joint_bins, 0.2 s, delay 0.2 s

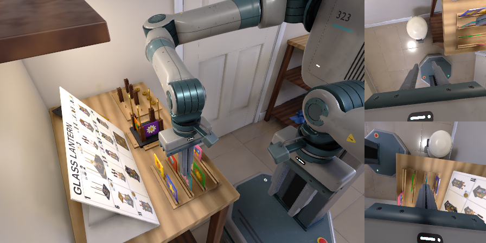R joints 77 27 -90 109 77 -88 -11, 541 -76 103, 0 0 -100, 100 4 0, 2. L joints 88 38 -94 138 85 -88 104, 407 141 178, 0 0 -100, 6 -100 0, 46. Torso joints 755. Base. Camera 719 265 630, -33 -67 -66, -90 45 -1

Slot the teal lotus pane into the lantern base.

136 144 135 137 139 122 121 0 128 128 128 128 128 128 128 91 128 128 128 128
